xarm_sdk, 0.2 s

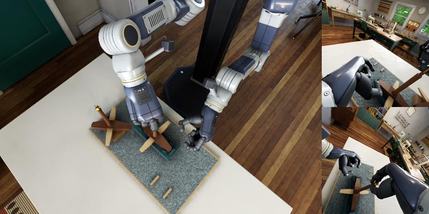R 637 107 228, 4 2 -100, 50 87 4, 5, tips 15 34 124, 24 53 125, 6 56 126, -10 42 56, -22 42 51. L 606 193 124, 62 -53 -57, -64 -76 1, 19, tips 17 -23 106, 17 -71 108, 6 -43 74, -10 -41 66, -21 -40 60. Base. Camera 781 251 733, -34 -27 -90, -58 81 -2
right.set_servo_cartesian([636.9, 106.9, 227.9, 177.7, 1.1, 150.2])
right.set_gripper_position(48)
right.move_thumb(14.9, 34.1, 124.1)
right.move_index(23.5, 53.1, 124.8)
right.move_middle(5.9, 55.9, 125.5)
right.move_ring(-10.4, 42.5, 56.4)
right.move_little(-22.0, 41.7, 51.2)
left.set_servo_cartesian([605.7, 193.1, 123.9, 179.5, -55.0, -39.7])
left.set_gripper_position(166)
left.move_thumb(16.9, -23.2, 106.2)
left.move_index(16.7, -70.6, 108.0)
left.move_middle(6.2, -43.3, 73.9)
left.move_ring(-9.8, -40.7, 66.2)
left.move_little(-21.1, -39.6, 59.5)
base.move(0.0, 0.0, 0.0)

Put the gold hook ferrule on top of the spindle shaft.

right.set_servo_cartesian([636.8, 106.6, 221.2, 177.6, 1.2, 150.2])
right.set_gripper_position(0)
right.move_thumb(14.8, 41.4, 122.0)
right.move_index(22.4, 50.4, 123.8)
right.move_middle(5.6, 51.5, 123.6)
right.move_ring(-10.6, 42.7, 56.2)
right.move_little(-21.5, 41.3, 51.5)
left.set_servo_cartesian([605.6, 193.0, 124.0, 179.5, -55.0, -39.7])
left.set_gripper_position(169)
left.move_thumb(16.9, -23.3, 106.2)
left.move_index(16.8, -71.4, 108.3)
left.move_middle(6.2, -43.3, 74.0)
left.move_little(-20.9, -39.6, 59.7)
base.move(0.1, 0.0, 0.0)
